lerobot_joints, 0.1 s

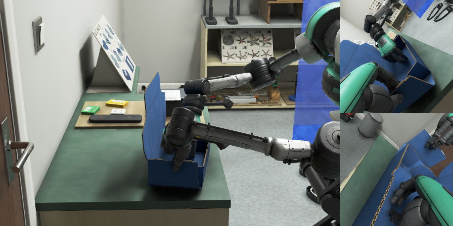R joints 56 27 -58 90 68 -61 -36, 525 4 16, 14 -1 -99, 17 98 2, 11, tips 15 37 122, 23 60 123, 6 65 125, -10 41 64, -21 40 58. L joints 60 45 -42 73 107 -82 -90, 564 211 99, 21 -24 -95, 19 96 -20, 0, tips 15 -42 124, 24 -53 125, 7 -53 125, -10 -40 59, -21 -40 53. Torso joints 232. Base. Camera 591 1396 682, -1 -94 -35, -100 1 -1
{"right_j1.pos": 56.5, "right_j2.pos": 27.5, "right_j3.pos": -58.1, "right_j4.pos": 89.6, "right_j5.pos": 68.1, "right_j6.pos": -61.5, "right_j7.pos": -36.2, "right_grip.pos": 11, "right_thumb_x.pos": 15.4, "right_thumb_y.pos": 36.9, "right_thumb_z.pos": 121.7, "right_index_x.pos": 22.8, "right_index_y.pos": 59.9, "right_index_z.pos": 122.7, "right_middle_x.pos": 6.1, "right_middle_y.pos": 65.3, "right_middle_z.pos": 125.2, "right_ring_x.pos": -9.8, "right_ring_y.pos": 40.7, "right_ring_z.pos": 64.4, "right_little_x.pos": -21.3, "right_little_y.pos": 39.5, "right_little_z.pos": 57.9, "left_j1.pos": 60.2, "left_j2.pos": 44.8, "left_j3.pos": -42.4, "left_j4.pos": 73.0, "left_j5.pos": 107.0, "left_j6.pos": -81.9, "left_j7.pos": -89.6, "left_grip.pos": 0, "left_thumb_x.pos": 15.2, "left_thumb_y.pos": -41.7, "left_thumb_z.pos": 123.6, "left_index_x.pos": 23.9, "left_index_y.pos": -53.1, "left_index_z.pos": 125.4, "left_middle_x.pos": 7.4, "left_middle_y.pos": -53.3, "left_middle_z.pos": 124.6, "left_ring_x.pos": -9.7, "left_ring_y.pos": -39.9, "left_ring_z.pos": 58.9, "left_little_x.pos": -21.3, "left_little_y.pos": -40.1, "left_little_z.pos": 53.1, "t1.pos": 232.1, "forward.pos": 0.0, "left.pos": 0.0, "turn_left.pos": 0.0}

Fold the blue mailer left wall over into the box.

{"right_j1.pos": 55.9, "right_j2.pos": 27.4, "right_j3.pos": -58.8, "right_j4.pos": 88.3, "right_j5.pos": 67.6, "right_j6.pos": -61.2, "right_j7.pos": -37.1, "right_grip.pos": 23, "right_thumb_x.pos": 14.6, "right_thumb_y.pos": 28.0, "right_thumb_z.pos": 124.0, "right_index_x.pos": 23.8, "right_index_y.pos": 65.2, "right_index_z.pos": 125.5, "right_middle_x.pos": 6.1, "right_middle_y.pos": 65.5, "right_middle_z.pos": 125.5, "right_ring_x.pos": -9.8, "right_ring_y.pos": 40.7, "right_ring_z.pos": 63.9, "right_little_x.pos": -21.1, "right_little_y.pos": 39.6, "right_little_z.pos": 58.0, "left_j1.pos": 62.5, "left_j2.pos": 44.4, "left_j3.pos": -45.0, "left_j4.pos": 80.4, "left_j5.pos": 102.4, "left_j6.pos": -79.3, "left_j7.pos": -80.5, "left_grip.pos": 0, "left_thumb_x.pos": 20.2, "left_thumb_y.pos": -77.3, "left_thumb_z.pos": 102.5, "left_index_x.pos": 19.0, "left_index_y.pos": -33.9, "left_index_z.pos": 116.3, "left_middle_x.pos": 4.3, "left_middle_y.pos": -36.5, "left_middle_z.pos": 114.4, "left_ring_x.pos": -9.7, "left_ring_y.pos": -40.8, "left_ring_z.pos": 56.9, "left_little_x.pos": -21.1, "left_little_y.pos": -40.7, "left_little_z.pos": 52.1, "t1.pos": 230.8, "forward.pos": 0.0, "left.pos": 0.1, "turn_left.pos": 0.0}
